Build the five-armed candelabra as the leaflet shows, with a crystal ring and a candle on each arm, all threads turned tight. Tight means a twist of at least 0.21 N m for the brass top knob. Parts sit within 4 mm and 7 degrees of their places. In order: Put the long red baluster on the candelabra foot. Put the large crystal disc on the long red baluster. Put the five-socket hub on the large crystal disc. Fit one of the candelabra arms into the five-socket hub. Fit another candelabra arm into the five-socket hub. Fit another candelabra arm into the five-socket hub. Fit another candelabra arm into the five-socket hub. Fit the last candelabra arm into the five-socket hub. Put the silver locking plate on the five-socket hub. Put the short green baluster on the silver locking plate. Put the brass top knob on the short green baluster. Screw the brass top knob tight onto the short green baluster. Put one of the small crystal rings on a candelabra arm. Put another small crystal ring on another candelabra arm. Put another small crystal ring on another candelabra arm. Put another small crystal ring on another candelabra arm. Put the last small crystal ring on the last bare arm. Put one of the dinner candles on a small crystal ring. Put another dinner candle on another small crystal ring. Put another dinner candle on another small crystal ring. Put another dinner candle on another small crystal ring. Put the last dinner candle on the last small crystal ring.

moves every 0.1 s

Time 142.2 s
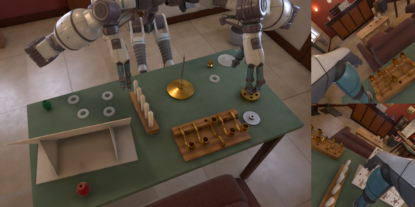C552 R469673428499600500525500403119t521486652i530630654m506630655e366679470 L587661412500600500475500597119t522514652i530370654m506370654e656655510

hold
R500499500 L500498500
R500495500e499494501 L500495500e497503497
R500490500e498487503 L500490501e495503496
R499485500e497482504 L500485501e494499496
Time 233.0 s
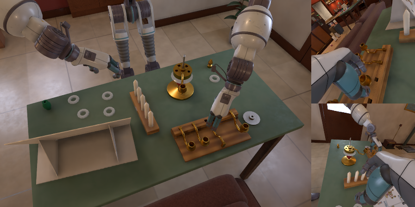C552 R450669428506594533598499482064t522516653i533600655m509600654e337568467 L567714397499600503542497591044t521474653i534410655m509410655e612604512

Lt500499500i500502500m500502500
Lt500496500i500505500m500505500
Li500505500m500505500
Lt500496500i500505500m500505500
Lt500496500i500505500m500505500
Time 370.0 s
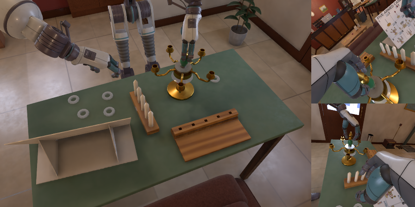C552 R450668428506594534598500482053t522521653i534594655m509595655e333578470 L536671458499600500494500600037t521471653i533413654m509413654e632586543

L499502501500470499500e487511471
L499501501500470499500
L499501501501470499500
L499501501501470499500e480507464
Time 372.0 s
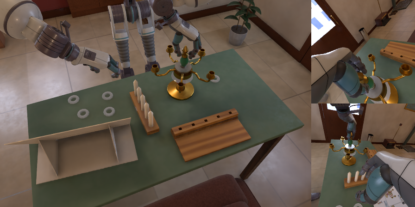C552 R450669428506594534598500482053t522521653i534594655m509595655e333578470 L536671458500600500400500509030t521467653i533417654m509417654e606579502

Lt500496500i500504500m500504500
Lt500496500i500504500m500504500
Lt500501500i500504500m500504500
Li500504500m500504500
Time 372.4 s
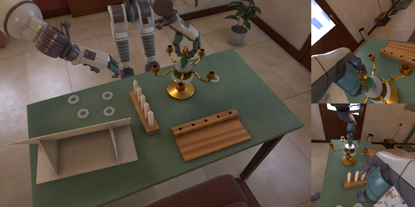C552 R450669428506594534598500482053t522521653i534594655m509595655e333578470 L536671459500600500400500510024t521467653i533422654m509422654e606579502

Li500504500m500504500
Li500505500m500504500
Li500499500m500505500
Lm500505500
Lt501492499i499504499m500502499
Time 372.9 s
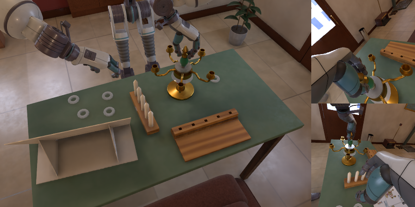C552 R450669428506594534598500482053t522521653i534594655m509595655e333578470 L536671459500600500400500509022t521468653i533423655m509427655e606579502

Lt502481495i499510497m500506496
Lt502477493i499512496m499508495
Lt502476492i498513496m499510495
L500500499500502500500
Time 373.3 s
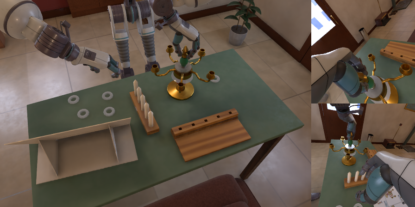C552 R450669428506594534598500482053t522521653i534594655m509595655e333578470 L536671459500600500400500510017t521464653i534425654m508427654e606579502

L500500499500512500500t503477493
L500500500500524500500t503476492i498513495m500510495e509488511
L501499500500531500500t503477493i498513496m500510496
L501500500500532500500t503475492i498514495m500511495
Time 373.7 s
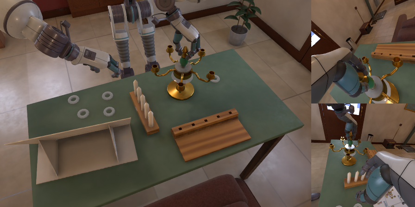C552 R450668428506594534598500482053t522521653i534594655m509595655e333578470 L536671459501600500410501543017t522464653i534425655m509428653e609576506

L500500500500531501500t503471490i497516494m499512494e518487521
L500499499500531501500t503468488i497517493m499513493
L500499500500532501500e520488527
L500499500499532501500
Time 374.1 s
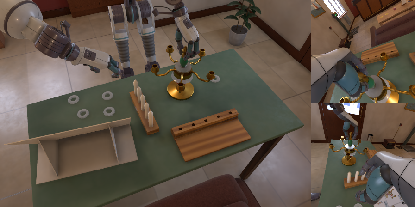C552 R450669428506594534598500482053t522521653i534594655m509595655e333578470 L536671459501600501438500579016t522463652i535426654m508428653e616571515

L500499500499532501500i496517494e521490532
L500499500500531501500
L500499500500531501500e522500536
L500499500500531501500e523508538
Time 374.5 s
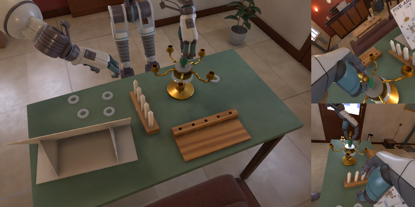C552 R450669428506594534598500482053t522521653i534594655m509595655e333578470 L536671458501600500479500598016t522463652i534425655m508428653e624568528

L500499500500532501500
L500499501500532501500e518508534
L500499501500531501500
L501499501500531501500e511504524
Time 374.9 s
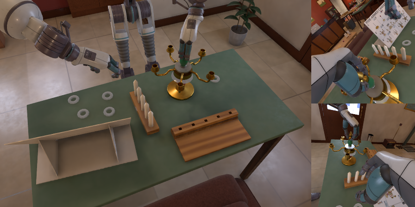C552 R450669428506594534598500482053t522521653i534594655m509595655e333578470 L536671458502600500525500597016t522462652i534424655m508427653e630570541

L500499501501531501500
L500499501501531501500i496519493m500513494
L500499501501527501500
L500499501501524501500
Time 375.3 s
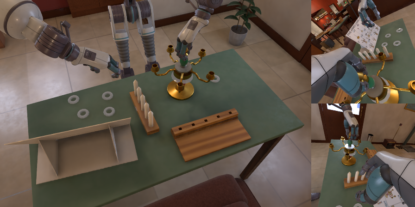C552 R450669428506594534598500482053t522521653i534594655m509595655e333578470 L536671458501600500563500578016t522462652i534424655m509427653e630563543

L500499501501521501500
L500499500501519500500e488476487
L500499500501517500500e499502496
L501499501501516500500t501473491i497518493m499512495e508525505
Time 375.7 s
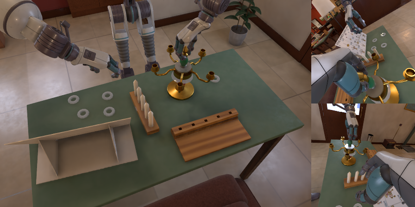C552 R450669428506594534598500482053t522521653i534594655m509595655e333578470 L535671458500600500582500558016t523463652i534424655m509427653e627555538

L501499501501519500500t501476492i497516494m499510496
L501499501501524500500t501473491i497518493m499512495
L501499501501528500500t502470489i496520492m499514493
L500499501500530500500
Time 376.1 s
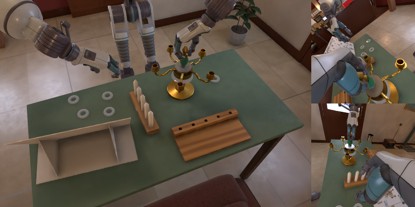C552 R450669428506594534598500482053t522521653i534594655m509595655e333578470 L535671458500600500597500526016t522462652i535424655m509427654e630569539

L501499501500531499500t502471489e494519483
L501499501501532499500
L501499501501532499500e488509475
L501499501501532499500
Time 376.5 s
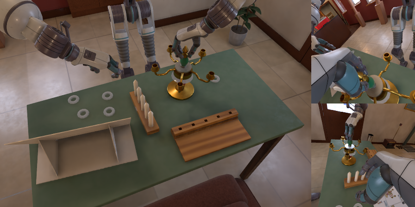C552 R450669428506594534598500482053t522521653i534594655m509595655e333578470 L535671458500600499598500480016t522462652i534424655m508427654e627577532

L501499501501532499500e484504472
L501499501501532499500
L501499501501531498500e481500472
L501499501501531498500t502474491i496519493m500512494
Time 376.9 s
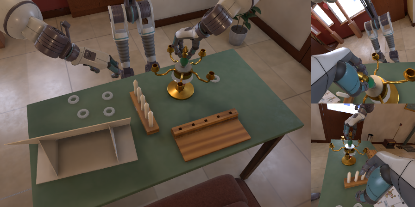C552 R450668428506594534598500482053t522521653i534594655m509595655e333578470 L535671458499600500579500439016t521462652i534424655m508427654e621579521

L501499501500532498500t503471489i496520492m500514493e480497473
L501499501500532499500
L502499500500532499500t502472490i497519493m499513494e480495475
L502499500500531498500t503470489i496520493
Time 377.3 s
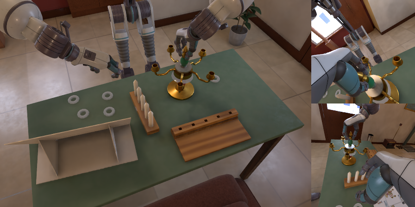C552 R450669428506594534598500482053t522521653i534594655m509595655e333578469 L535671458499600500543500410016t521462652i535425655m509427654e613579510

L502499500500531498500m499514494
L501499500500531498500i496520492e481494480
L501499500500532499500e479487481
L501499500500532499500t503471489m500513494e480483482
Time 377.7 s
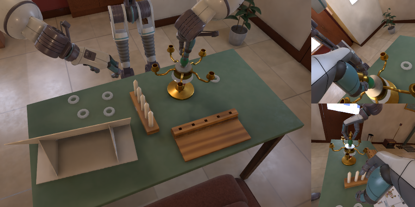C552 R450668428506594534598500482053t522521653i534594655m509595655e333578469 L535671459499600501499501400016t521462652i535425655m508427654e605576502

L501499500499531499500t503472490i496518493m500512494
L501499500499531498500t503470489i496519492m499514493e485490488
L502499499499528498500m499513494
L501499499500516499500
